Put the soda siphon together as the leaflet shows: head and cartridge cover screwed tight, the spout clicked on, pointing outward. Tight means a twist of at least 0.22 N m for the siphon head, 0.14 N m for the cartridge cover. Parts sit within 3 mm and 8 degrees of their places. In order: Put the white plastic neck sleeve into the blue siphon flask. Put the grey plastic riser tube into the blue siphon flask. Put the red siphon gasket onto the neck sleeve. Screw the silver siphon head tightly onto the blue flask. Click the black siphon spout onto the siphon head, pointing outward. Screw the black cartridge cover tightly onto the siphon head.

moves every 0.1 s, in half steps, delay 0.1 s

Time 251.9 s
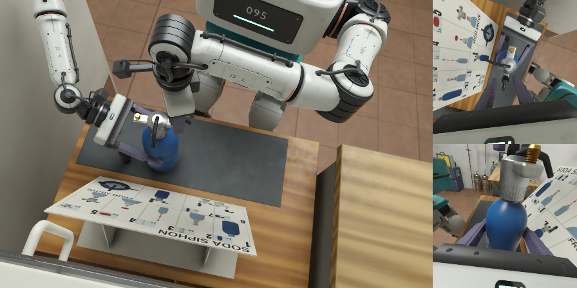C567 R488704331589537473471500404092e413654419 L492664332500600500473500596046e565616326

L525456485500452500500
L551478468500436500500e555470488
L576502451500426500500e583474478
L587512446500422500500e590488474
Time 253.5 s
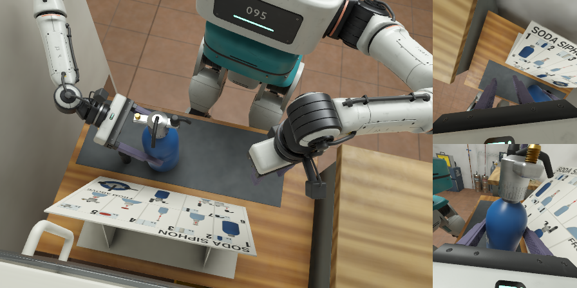C567 R487704331589537473471500404092e413654419 L542663300500600500407500462046e613610320

hold
R500498500
R504494501
R510488499
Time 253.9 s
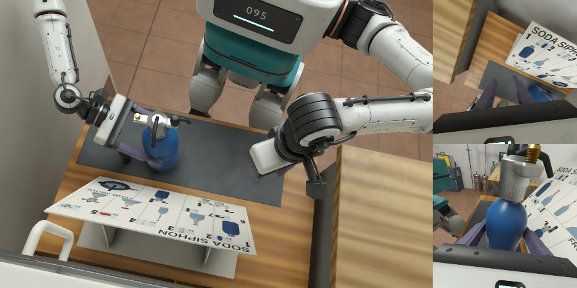C567 R487704331589537473471500404092e413654419 L542663300500600500407500462046e613611320

R525488500
R532492498
R524498498e502498491
R512502499e502498491
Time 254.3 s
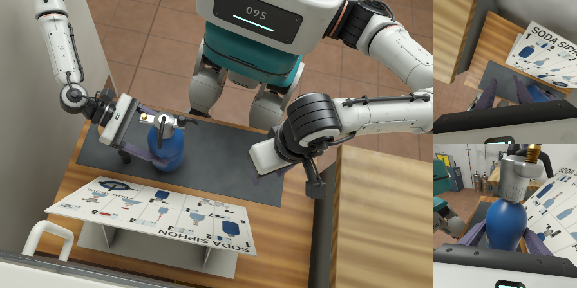C567 R492703331589538473471500404092e413654418 L542663300500600500407500462046e613611320

hold
R500500500
hold
hold
hold
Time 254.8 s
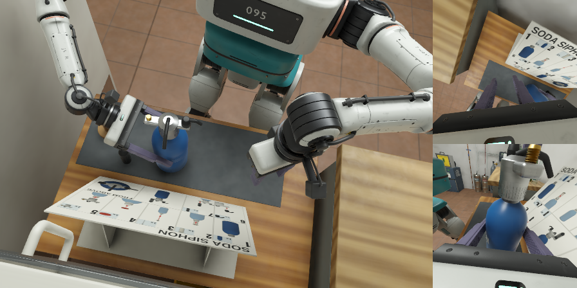C567 R494704331589537474471500404092e413654417 L542663300500600500407500462046e613610320

R500500500500500500536 L500500500500500500540
L500500500500500500540
L500500500500500500540
L500500500500500500540
L500500500500500500540
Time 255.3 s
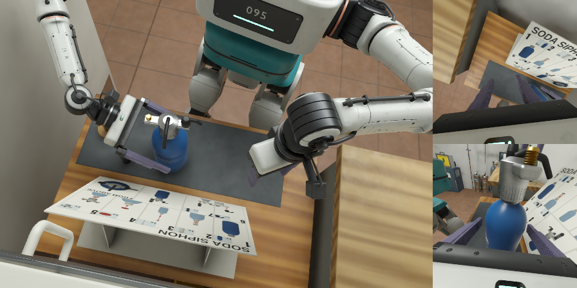C567 R494704331589537473471500404128e413654417 L542663300500600500407500462073e613610320

L500500500500500500540
L500500500500500500540
L500500500500500500540
L500500500500500500534
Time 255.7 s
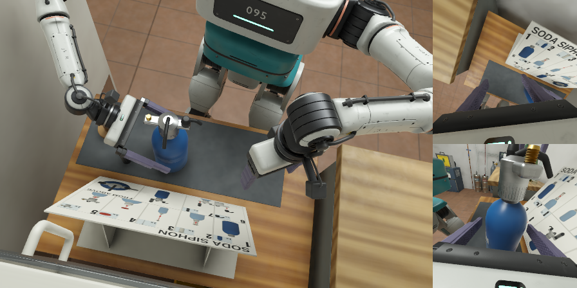C567 R494704331589537474471500404128e413654417 L542663300500600500407500462105e613610320

hold
hold
hold
R492496502 L498492501501488502500
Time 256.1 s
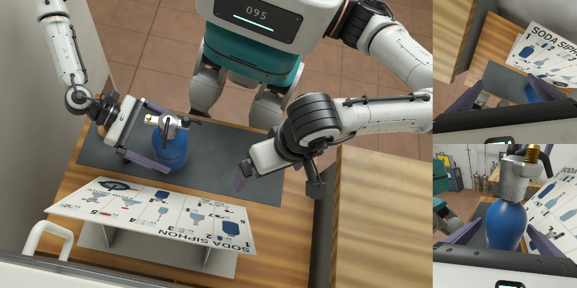C567 R494704331589537474471500404128e413654417 L542663300500600500407500462128e613610320

R477490506 L497480503504468507500
R457480511 L491478506510446514500
R438472516 L484486510513426519500e527496507
R431468514496498509500 L477502514518418520500e531500508
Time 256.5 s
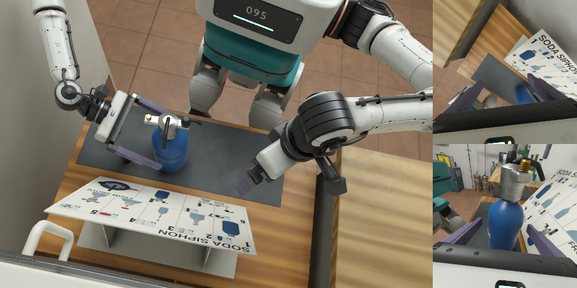C567 R487701333589538473471500404128e413653420 L541660301491600504424496435128e615610320

R435470505488492526500 L470516520524416519500e530510504
R443474494483482544500 L468528521527416518500e527516501
R447478487479472561500 L466530521531418517500e527518501
R450482484478464572500 L467530523535420514500e527518501
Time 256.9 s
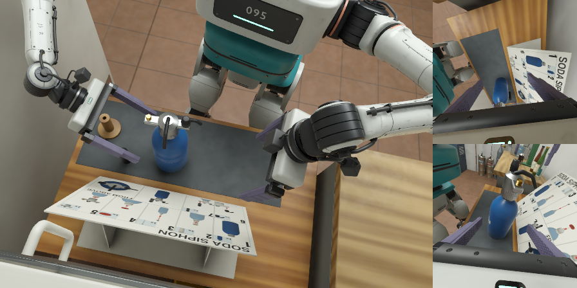C567 R472695333579556477482484403128e411646424 L534664306473596510479505402128e622611322

R452488484480458574500 L467530523538420513500e525518502
R457500485486454572500 L469530523542422512500e525518502
R462516487491450569500 L469528523546424511500e525520502
R467532492496448565500 L467528523550426510500e521520501
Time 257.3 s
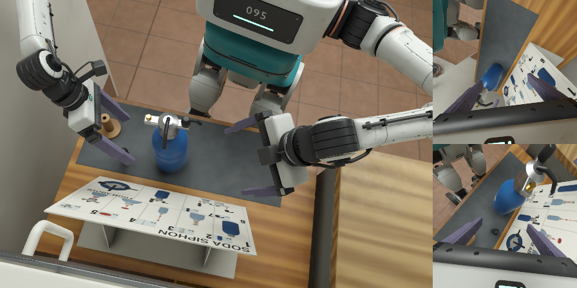C567 R462693330544589488528473408128e414635413 L527670311456588517537535414128e627615322

R475548498502450562500 L466528521554428509500e519520501
R484548500504458553500 L468528521555430506500e516520500
R490536501505470536500 L470528520557434506500e512520499
R494522502505482519500 L469526523561436505500e508520498
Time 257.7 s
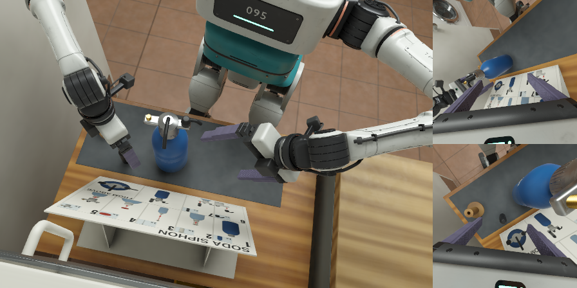C567 R457703330506600498565495424128e420629399 L519677316441577523569563466128e631619322

L469526523565438504500e507526496
R501502502 L469526523567442503500
R502500501500500500500 L469528523571446502500
L470528520572450500500e506556490
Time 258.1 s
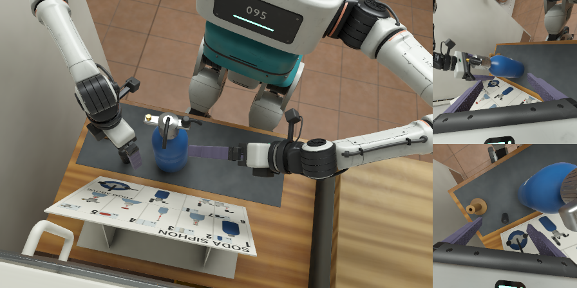C567 R457704330500600500569500428128e422628396 L512683321427563528569565534128e633625321

L472526520574452499500e508576492
R500500500 L474528519576456499500e509586496
Re501494502 L477534516574462499500e508594500
L484536508564468500500e508584506
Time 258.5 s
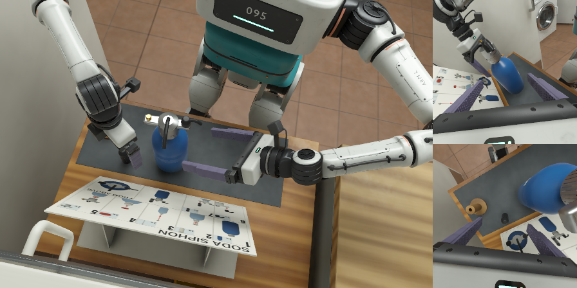C567 R457705330500600500569500428128e422628396 L506690326418547532548528583128e633640319

L493530504545478498500e509564510
L499520502527490499500
hold
hold
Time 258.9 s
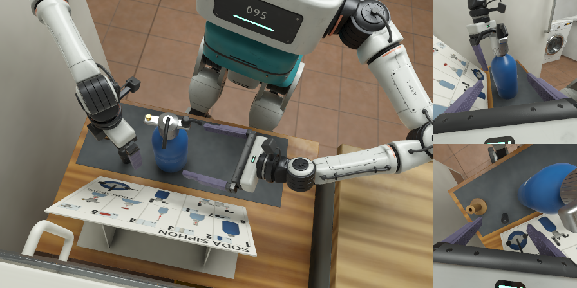C567 R457705330500600500569500428128e422627396 L505695326414538533536499593128e635654321

hold
hold
hold
R500516500500500500460 L487506506
R500532500500500500460 L474510511
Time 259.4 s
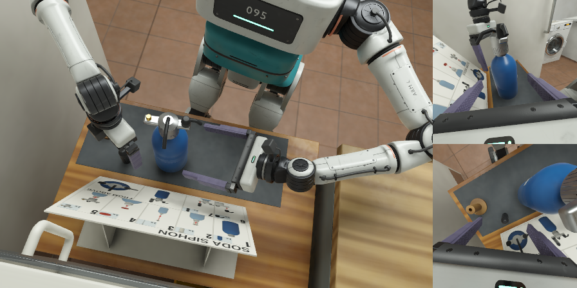C567 R457705330500600500569500428128e422627396 L505695326414538533536500593128e635654321

R500538500500500500460 L462516514
R501538502500500500460 L457518518500498500500
R500536500500500500460 L453520519
R500536500500500500460 L453520517
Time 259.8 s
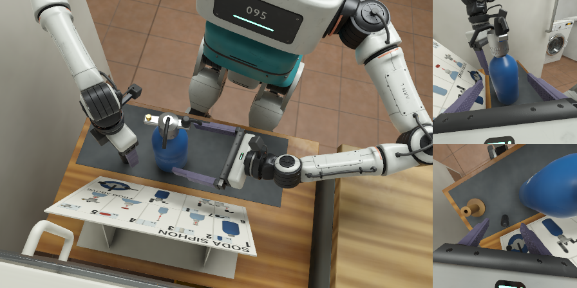C567 R457712330500600500569500428088e422631395 L497698330413537533536500593128e628656318

R500530500498500501460 L455520516
R500524500498500501460 L458518515
R498512501500500500464 L468514513
R500504500 L479510508
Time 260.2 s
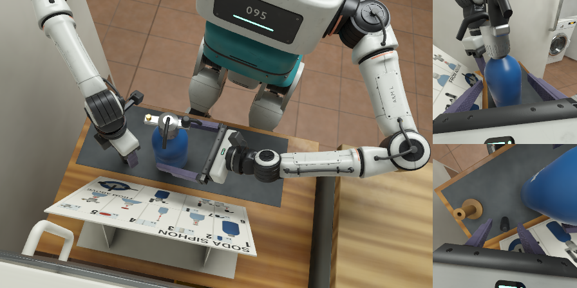C567 R457719330500600500569500428061e422634394 L487703334413537533536500593128e618659315

hold
hold
L500500500
hold
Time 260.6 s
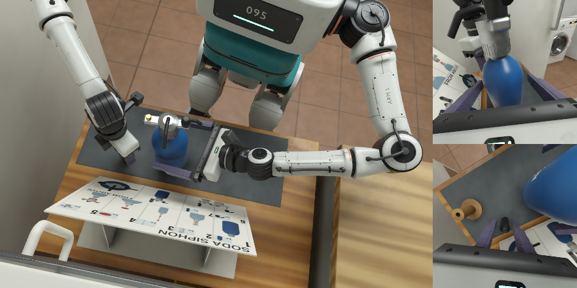C567 R457720330500600500569500428046e422634394 L484704335413537533535500594128e615659315

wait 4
R498500501500500500460 L500500500500500500460
R500500500500500500460 L500500500500500500460
R500500500500500500460 L500500500500500500460
hold
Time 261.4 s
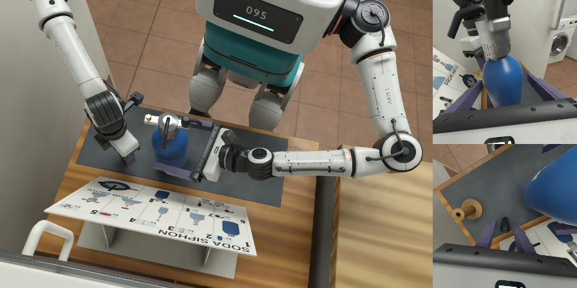C567 R457720330500600500569500428043e422634394 L484704335413537533535500594126e615659315

R500500500500500500468 L500500500500500500471
hold
hold
hold
R500490500500498500500
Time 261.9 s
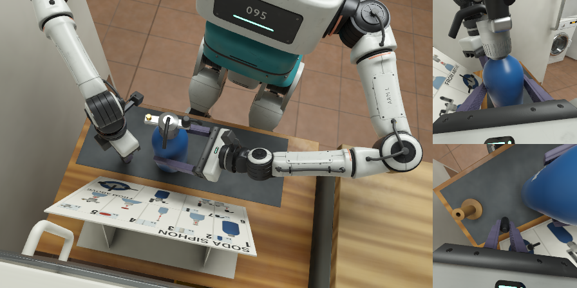C567 R457720330500600500569500428024e422634394 L484704334413537533535500594093e615659315

R500474500500492500500
R500450500500484500500
R500426500500478500500
R500408500500472500500
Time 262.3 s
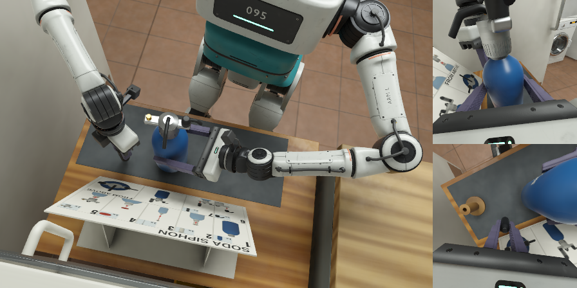C567 R457711330500600500575500434024e422632395 L484704334413537533535500594093e615659315

R500398500502468499500e506454509
R500394500502468499500
R502394499500468500500
R501396502500466500500
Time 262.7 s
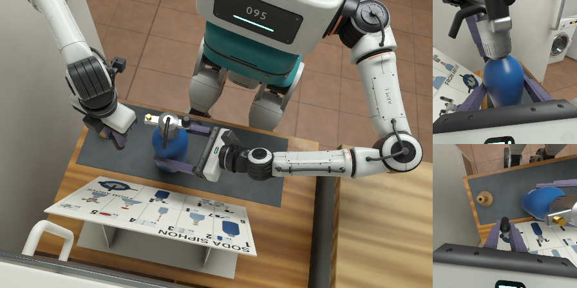C567 R457688330500600500589500454024e423623397 L484704334413537533535500594093e615659315

R500396500502466499500
R506396500502466499500
R517398502501466502500e525456493
R537412507499464502500e528456490
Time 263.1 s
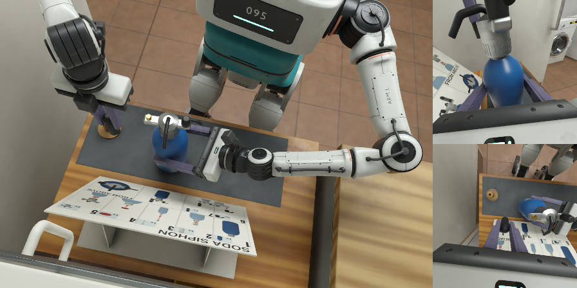C567 R458665330501600500598499480024e426615397 L484704334413537533535500594093e615659315

R565432512500464500500e529464486
R576454515500468500500
R572472514500472500500
R554490510502480499500
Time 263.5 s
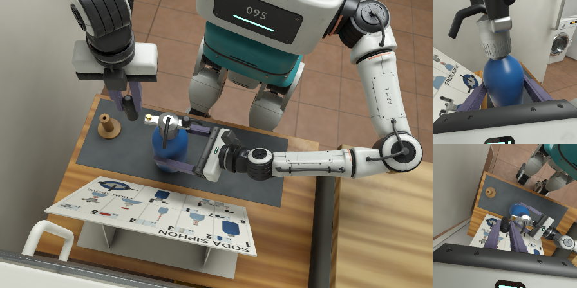C567 R472651333499600499600501506024e432607394 L484704334413537533535500594093e615659315

R531508506501488498500
R513514503
hold
hold
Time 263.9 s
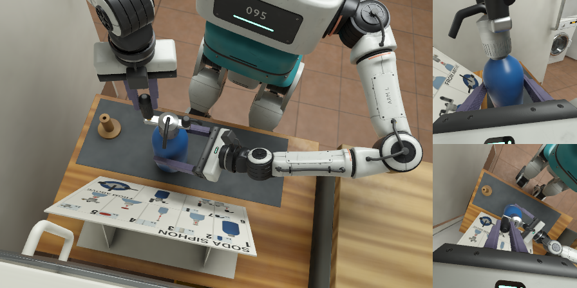C567 R478652334500600500599500514024e434606392 L484704334413537533535500594093e615659315

hold
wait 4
R500508500
R500516500
R498516501
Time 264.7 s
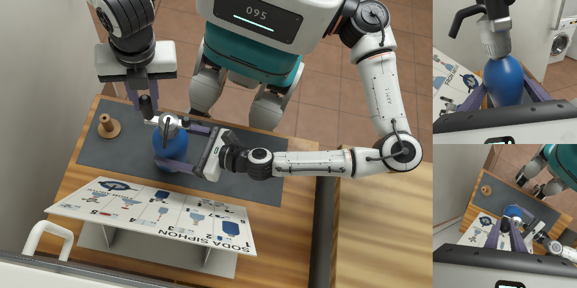C567 R478654334501600500599499513024e434607392 L484704334413537533535500594093e615659315

R500514500
R500514500
R500514500
R500508500
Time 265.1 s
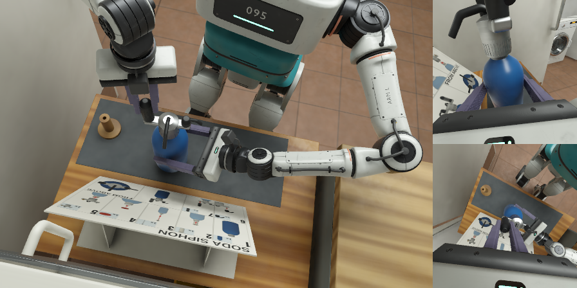C567 R478657334500600500599500513024e433608391 L484704334413537532535500594093e615659315

R499506498500500500500
hold
hold
R500504500500532500500
R500504500500568500500e504484509
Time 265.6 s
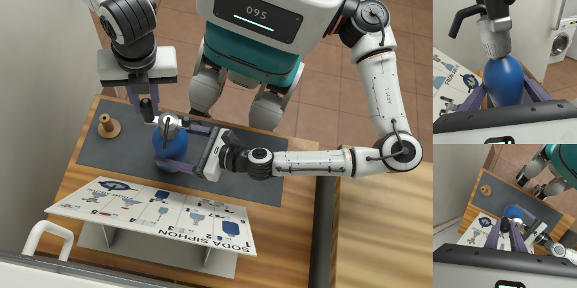C567 R478657334500600500599500510024e433608391 L484704334413537532535500594093e615659315

R500504500500590500500
R500504500500602500500
R500504500500608500500e507478511
R500504500500610500500
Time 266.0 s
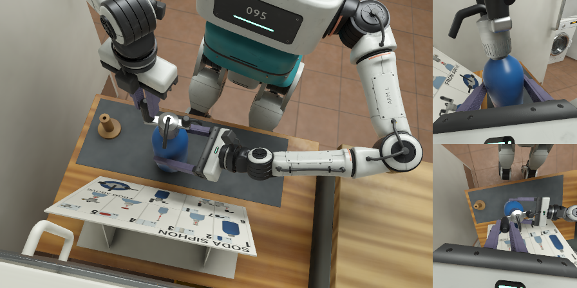C567 R478657334500600500582500443024e434605393 L484704334413537532535500594093e615659315

R500504500500610500500
R500504500500608500500e511476510
R500504500500608500500
R500504500500610500500
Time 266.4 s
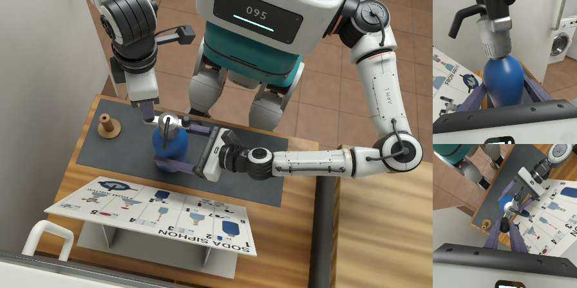C567 R478657334500600500513500401024e436600396 L484704334413537532535500594093e615659315

R500504500500610500500e515474510
R500504500500610500500
R500504500500610500500
R500504500500608500500e520474511
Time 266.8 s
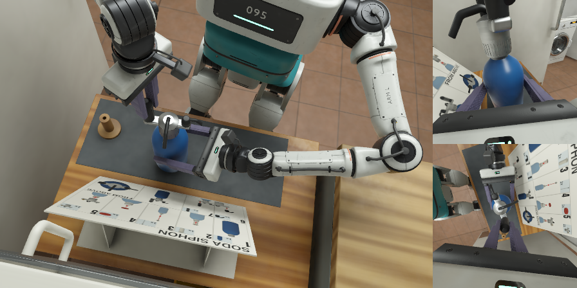C567 R478657334500600500435500424024e439594398 L484704334413537532535500594093e615659315

R500502500500608500500
R500502500500610500500
R500502500500610500500e526472512
R500502500500608500500e518482506
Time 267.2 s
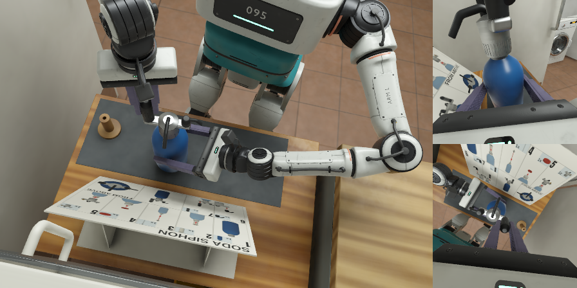C567 R478657333500600500400500497024e443589401 L484704334413537532535500594093e615659315

R500502500500608500500e509492502
R500504500500608500500e504498501
R500502500500608500500e498504499
R500502500500608500500e499500498
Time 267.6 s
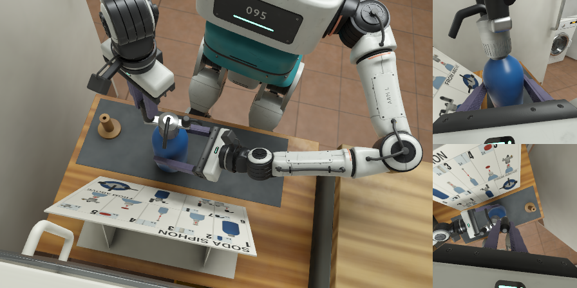C567 R478657334500600500431500572024e446586402 L484704334413537532535500594093e615659315

R500502500500608500500e502498499
R500502500500608500500e499502498
R500502500500608500500e497504497
R500502500500608500500e502498499
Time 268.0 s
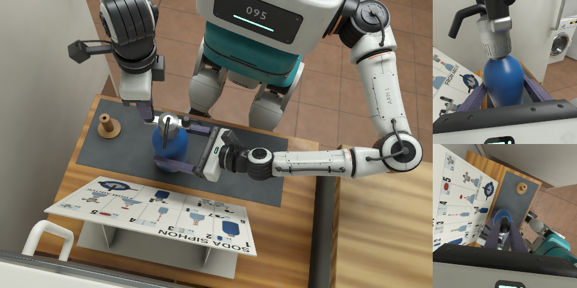C567 R478657334500600500507500600024e446586402 L484704334413537532535500594093e615659315

R502502499500608500500
R502502499500606500500
R502502499500592500500e532474510
R502504501500574500500e569454517
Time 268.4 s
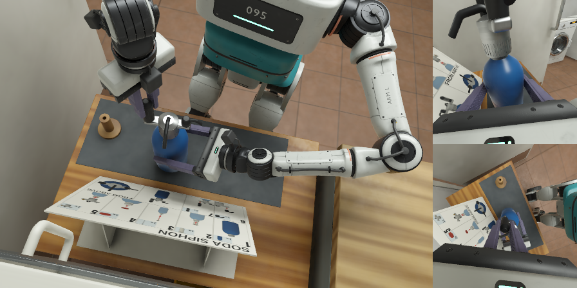C567 R478657334500600500577500564024e448584403 L484704334413537532535500594093e615659315

R502502499500546500500e571456517
hold
R499502498
hold
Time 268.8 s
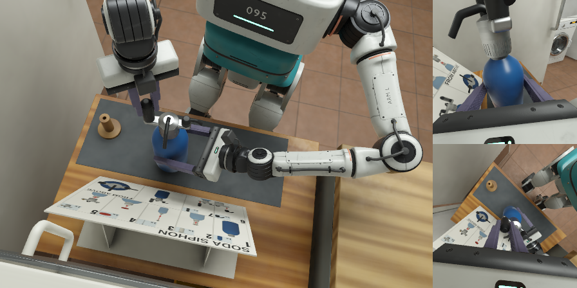C567 R478657334500600500592500539024e459577406 L484704334413538532535500594093e615659315

R500502500500500500514
hold
hold
hold
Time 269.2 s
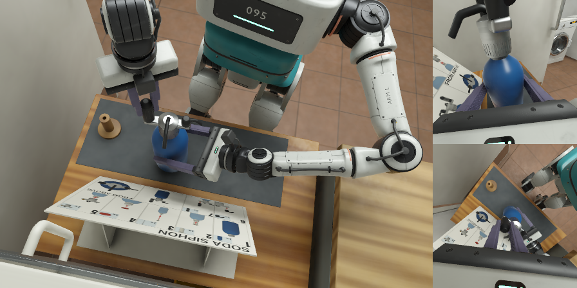C567 R478657334500600500592500539024e459577406 L484704334413538532535500594093e615659315

R500500500500496500500
R500500500500474500500
R502498499500444500500e460522490
R502498499500420500500e438540483
